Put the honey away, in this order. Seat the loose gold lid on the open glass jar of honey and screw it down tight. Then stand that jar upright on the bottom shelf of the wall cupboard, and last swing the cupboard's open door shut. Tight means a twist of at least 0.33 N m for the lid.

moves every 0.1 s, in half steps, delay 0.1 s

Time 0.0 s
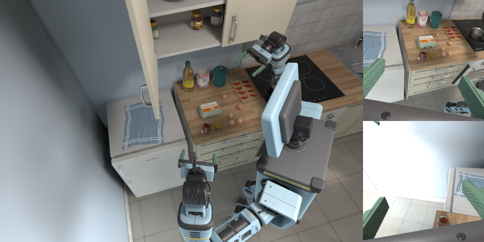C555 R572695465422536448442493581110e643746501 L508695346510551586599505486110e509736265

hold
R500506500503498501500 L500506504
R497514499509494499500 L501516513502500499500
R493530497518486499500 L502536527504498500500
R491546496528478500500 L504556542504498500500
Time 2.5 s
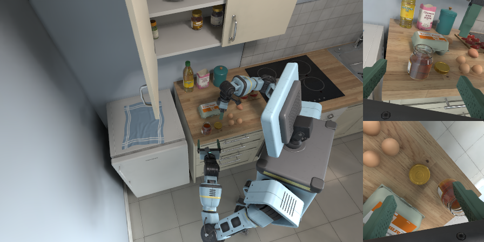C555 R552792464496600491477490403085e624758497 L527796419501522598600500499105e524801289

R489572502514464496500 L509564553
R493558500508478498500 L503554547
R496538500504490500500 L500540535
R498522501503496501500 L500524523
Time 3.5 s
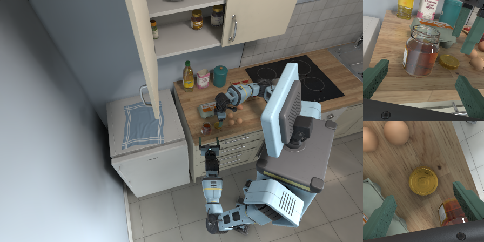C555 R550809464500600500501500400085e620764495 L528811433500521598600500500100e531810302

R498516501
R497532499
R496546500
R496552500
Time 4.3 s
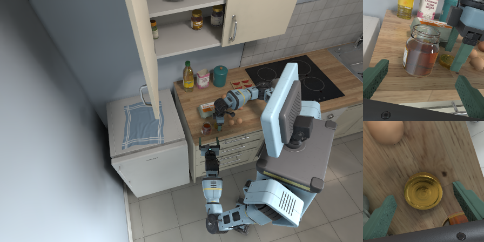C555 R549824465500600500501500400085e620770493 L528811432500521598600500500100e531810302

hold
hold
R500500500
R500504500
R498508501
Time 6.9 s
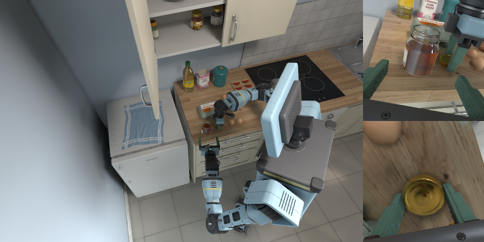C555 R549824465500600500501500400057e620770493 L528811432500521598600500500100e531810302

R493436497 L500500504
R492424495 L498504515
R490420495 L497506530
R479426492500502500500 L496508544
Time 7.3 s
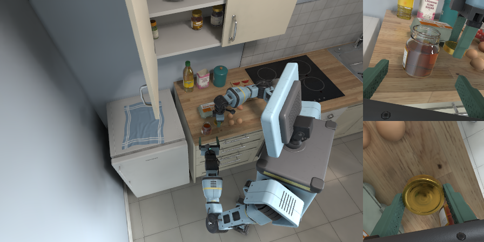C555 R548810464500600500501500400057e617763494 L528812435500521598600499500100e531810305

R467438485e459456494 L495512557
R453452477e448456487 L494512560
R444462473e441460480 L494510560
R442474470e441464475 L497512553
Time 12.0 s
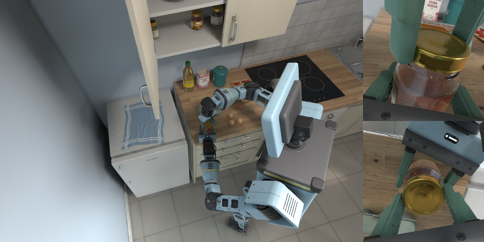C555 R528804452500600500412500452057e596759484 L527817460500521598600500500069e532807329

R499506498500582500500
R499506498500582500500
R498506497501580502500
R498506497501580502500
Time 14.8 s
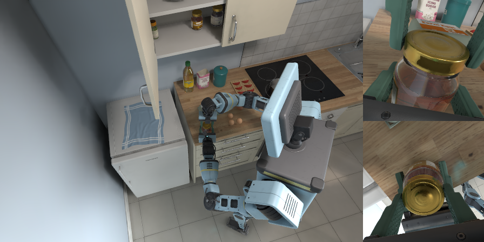C555 R528805452499600499600501496057e596773479 L527817459501521598600500499069e530806328

hold
hold
hold
hold
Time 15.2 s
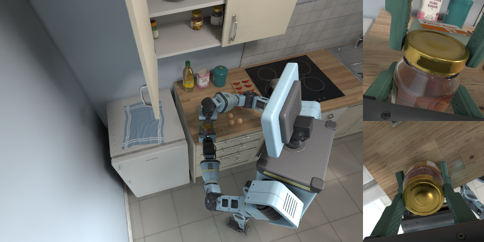C555 R528805452499600499600501499057e596773479 L527817459500521598600500500069e532807328

hold
R500500500500496500507
R500498500
R500496500500496500531e500488504 L502500499500504500520
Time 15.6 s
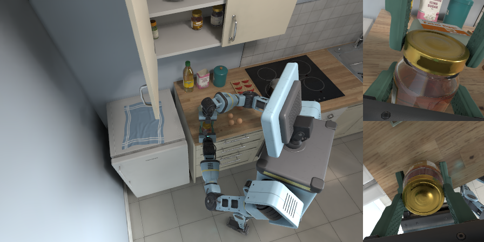C555 R528805452499600499600501500058e596773479 L527817459501521598600500499069e531807328

R500486500e499474510 L501498495
R501474502500498500528e498464515 L499494487500502500527
R505468504504492502500e501460518 L500490469
R509462506509482506500e509454523 L501482451
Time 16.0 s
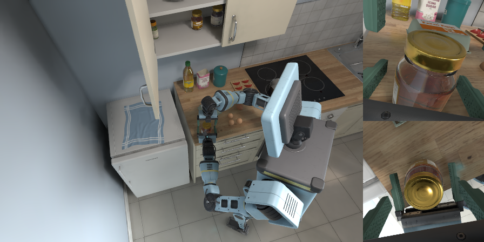C555 R528801452499600500600501502100e596768481 L527816457502521598600500498104e530806327

R515468510513468511500e521446531 L499474433
R523484512518454515500e536458537 L499470421502498499496
R527494514524442521500e548478537 L492460421
R528496516528436523500 L481446425505498501491
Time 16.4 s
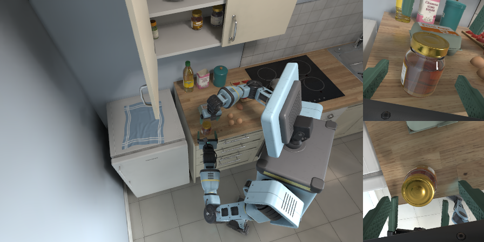C555 R532795455484598512593510536100e603758489 L526809440501520598600499499100e529808309

R528500516528434523500 L462432434508494502500
R527502514528434523500 L451420443510492501490
R528502511528434523500 L443412448511492503500
R528500511528434523500 L437406449512490504490e471464457
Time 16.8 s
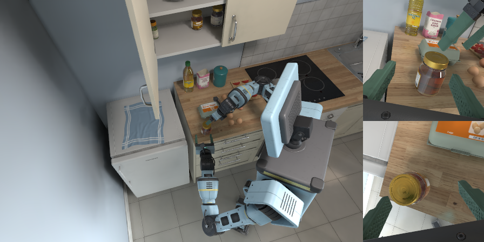C555 R538795457459589519562511578100e619757496 L516792427496513599600501504081e525804297

R526500508526436524500 L435406450514490503500e472462458
R524504504524438528500 L435404450515490502490e475462462
R515510502519444535500 L438406451513490502500e476462463
R507512500512450544500 L438404451514490503490e477460465
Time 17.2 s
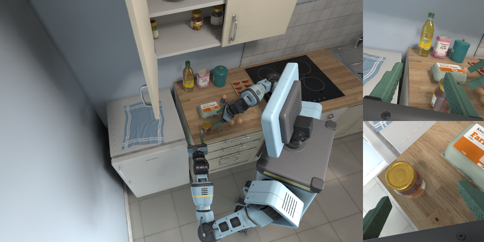C555 R543795459437577513524504597100e634757499 L504774417489504599599502511061e520797291

R500516496505454551500 L438406451514488503500e479458466
R495518491498458555500 L438408451514490503490e481458469
R496518489496466547500 L446420458511492503500e484462474
R497516490496476533500e539538483 L458442469508492502500e489472481
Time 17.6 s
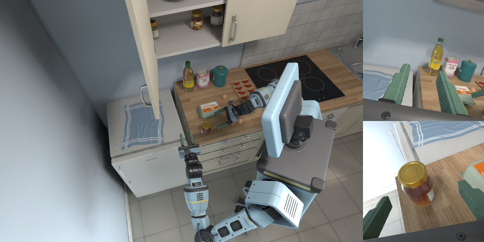C555 R543798458413548491490501600100e656759498 L491753406482494598598503519041e515788283

R496508493497482523500e531554479 L467452476507494500500e490478487
R498508497498486520500e527552479 L469456476507496500500
R499506498498488520500e522540482 L465448472508494502490
R499506498497488518500 L451430462509492504500
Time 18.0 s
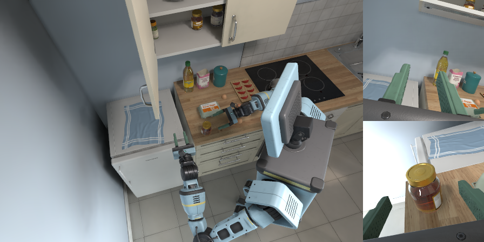C555 R542800456408532478477500597100e663768494 L484743401478489597597502523034e513782279

R499506498499490514500 L441410452511490503490
R499504498500496507500 L436406448513490502500
L436406448514490503490e488448479
L436404448514488503500e488448484
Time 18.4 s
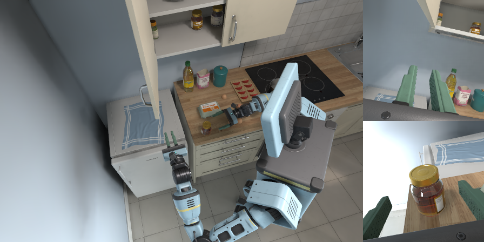C555 R542801456407524473472498596100e666773492 L469721389471479593595502530010e509770274

L439408450513488502496e489454490
R501500502 L447418455511490503500e492462495
L455436464508492502495
L468456475505496501500
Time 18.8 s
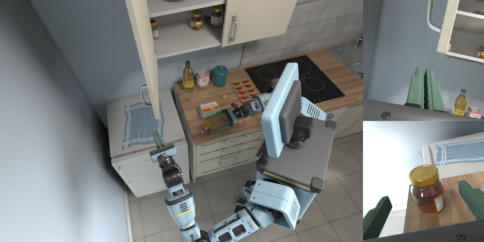C555 R542801456407524473472498596100e666773492 L459704380465471589593501537000e508762273

L482478485504498500500
L491488494503498501500
hold
hold
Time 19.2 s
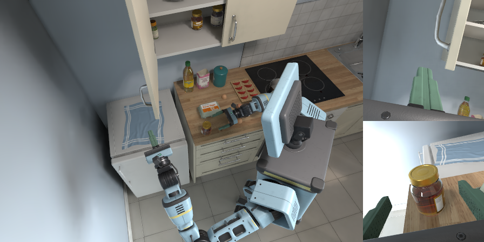C555 R542801456407524473472498596100e666772492 L455700377464469588592500538000e507760273

hold
R492506498
R482514494
R472524492
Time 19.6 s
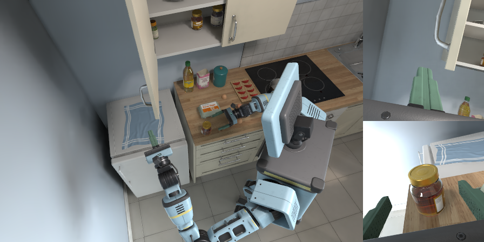C555 R541802456407524473472498596100e665773492 L455700377463469588592500538000e507760273

R463532489497498499500e466542490
R458536488e459546487
R455532487
R458524488
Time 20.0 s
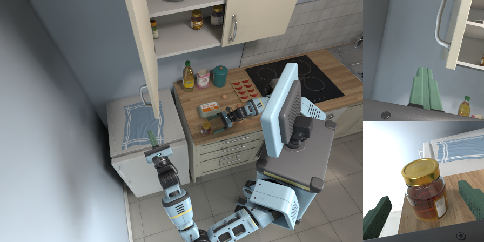C555 R532810454407524472471499596100e655783490 L455700378463469588592500538000e507760273

R465520488
R469514491e473526486
R472512492e476526484
R480508494e481518488
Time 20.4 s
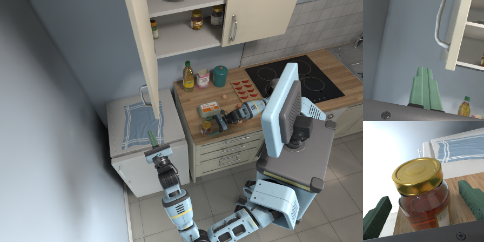C555 R524813452407524472471500596100e649788487 L455700377463469588592500539000e507760273

R486504497e489512493
hold
R499500498
hold
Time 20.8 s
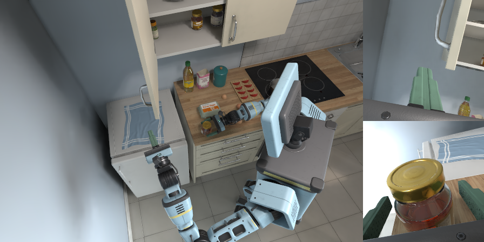C555 R523814451407524472471500596100e647790486 L455700378463469588592500538000e507760273

R500500500500500500460
R500502500500500500460
R500502500500500500460
R500500500500500500460
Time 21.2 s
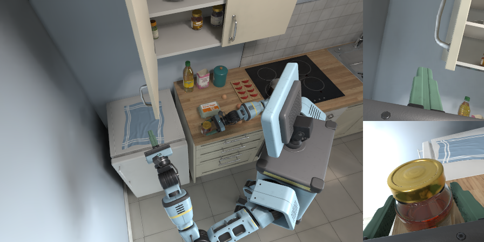C555 R523814451407524472471500596068e647790486 L455700378464469588592500538000e507760273

R500500500500500500490
R500500500500500500490
R500498500500500500490
R500490500
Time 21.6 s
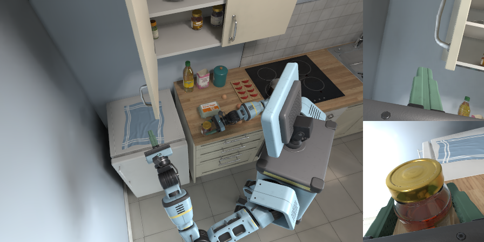C555 R523814451407524472472500596068e647790486 L455700378464469588592500538000e507760273

R500478500
R500456500
R500440500
R498422501498502501500
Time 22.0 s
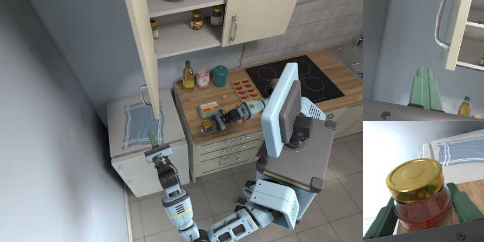C555 R523806451407524472472500596068e647788487 L455700378464469588592500538000e507760273

R499412505498504501500
R499406514500512500500
R498404524501518502500
R499402533501526502500
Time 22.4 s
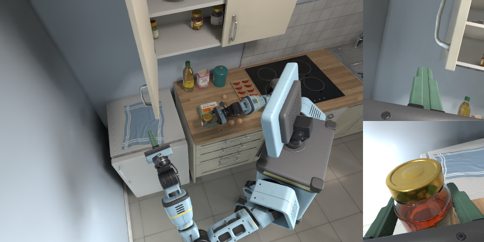C555 R523787454405524480479500598068e647786488 L455700378464469588592500538000e507760273

R497400542501532502500
R496398544498534501500e461500500
R496396544498534501500e449488505
R499396545501536502500e440480506
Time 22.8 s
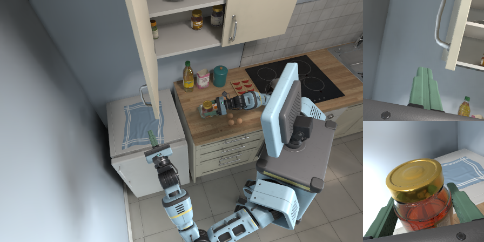C555 R523766464403524504504500600068e639786489 L455700378463469588592500538000e507760273

R501394544501536502500e434472507
R501398544500534500500e431454514
R500396547502534499500e429442515
R502398546502536499500e427440507
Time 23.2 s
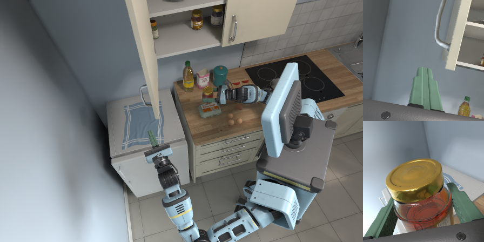C555 R523744474408525529530500595068e624777491 L455700378463469588592500538000e507760273

R504396545501536502500e427438502
R504396545501536502500e429432498
R504398545500536500500e443416502
R505394544501534502500e463390508
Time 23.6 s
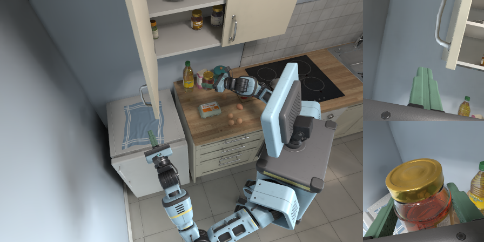C555 R524722484419524553554500584068e610761491 L455700378464469588592500538000e507760273

R508398544503534501500e480376510
R509398546502536499500e488374503
R510392543501536502500e493372492
R509392541501536502500e499376482
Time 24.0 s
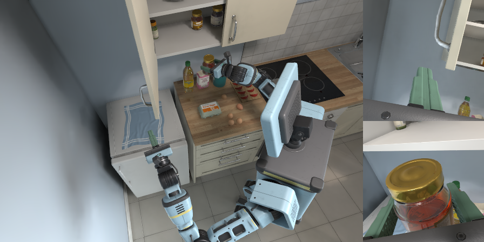C555 R525700493435524572575500567068e606734492 L455699378464469588592500538000e507760273

R510398540501534502500e499384475
R511404538501530502500e500396469
R508422533500526500500e499414468
R508438521501520502500e501434471
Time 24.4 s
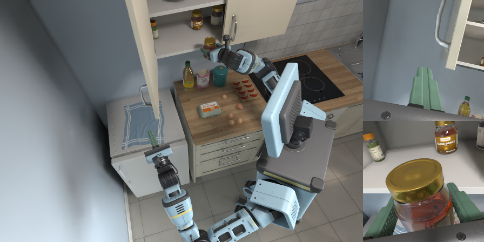C555 R527681502454525585588500547068e606712485 L455700378464469588592500538000e507760273

R503462510501512502500e500464481
R502480503e499484491
hold
R500498500
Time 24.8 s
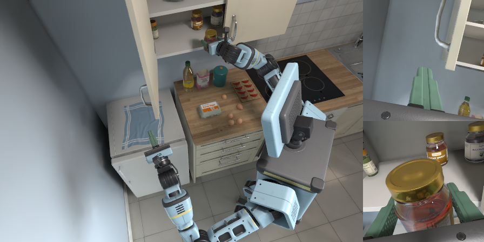C555 R527676503459524588590500543068e606707483 L455700378463469588592500538000e507760273

hold
hold
hold
R495498510
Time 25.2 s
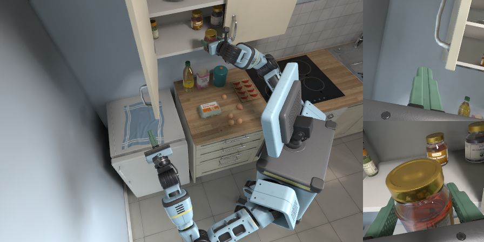C555 R527676503458524588590500543068e606707483 L455700378464469588592500538000e507760273

R488500523e507494500
R481502542e512488500
R476500557e512484497
R472500566e501488495
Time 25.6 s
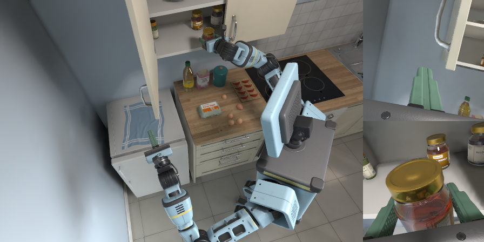C555 R524676510459524588590500543068e607706483 L455700378463469588592500538000e507760273

R470498567503500501500
R468504564
R471506560
R478508548500500500500
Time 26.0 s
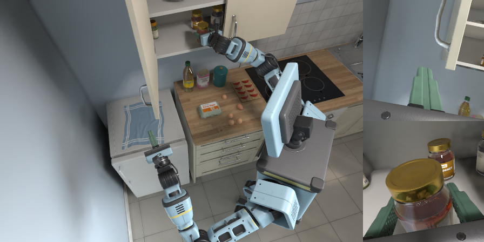C555 R517677524459524588591500543068e605705482 L455700378463469588592500539000e507760273

R483510534
R489508521
R493508511
R498504504
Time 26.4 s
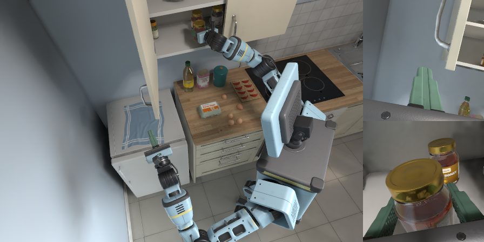C555 R514680532459524588591500542068e602707481 L455700378463469588592500538000e507760273

hold
hold
hold
hold
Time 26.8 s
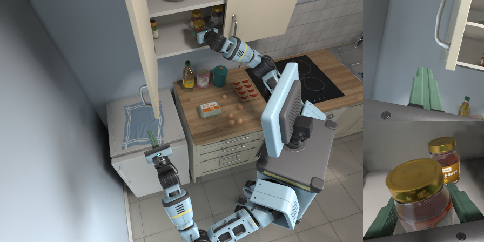C555 R514680532459524588591500543068e602707481 L455700378464469588592500538000e507760273

hold
hold
hold
R501498497
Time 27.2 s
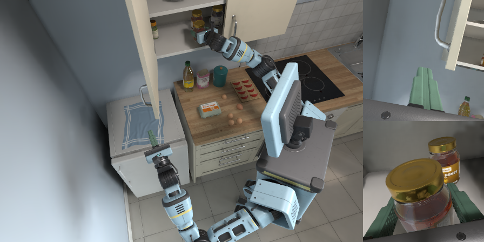C555 R514680532459524588591500543068e602707481 L455700378463469588592500538000e507760273

R501504497
R500508500
R500510500
R502508499
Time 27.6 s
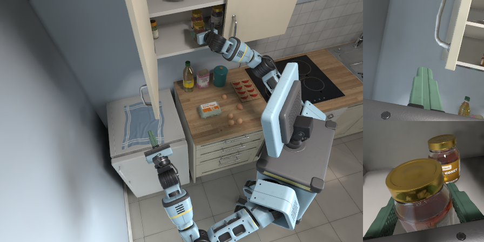C555 R514682532459524588591500543068e603707481 L455700378463469588592500538000e507760273

R502508499
R502508499
R499508498
R499508498
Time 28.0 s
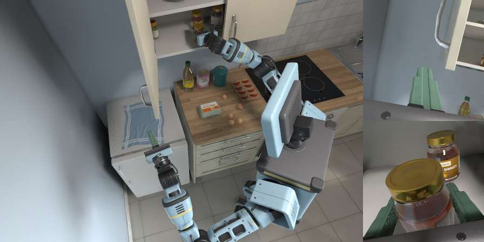C555 R514684532459524588591500542068e603709482 L455700378464469588592500538000e507760273

R500498500
hold
hold
hold
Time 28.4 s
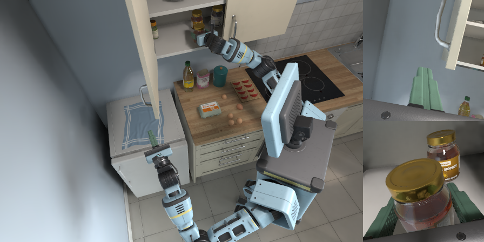C555 R514684532459524588591500542068e603709482 L455700378463469588592500538000e507760273

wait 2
R500500500500500500524
hold
R499500498
hold
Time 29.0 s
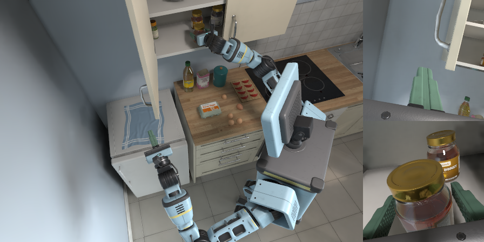C555 R514683532459524588591500543092e603709482 L455700378464469588592500538000e507760273

hold
hold
hold
R505498492
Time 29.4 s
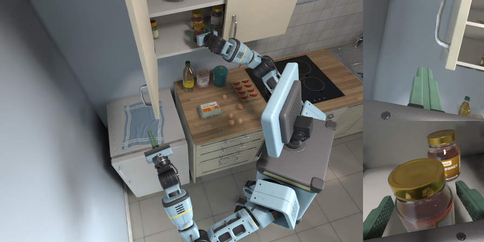C555 R514684532459524588591500543092e603709482 L455700378463469588592500538000e507760273

R510498482 L499498503
R516498469 L497494514
R521498454 L493492527
R528496441 L488486547500498500500
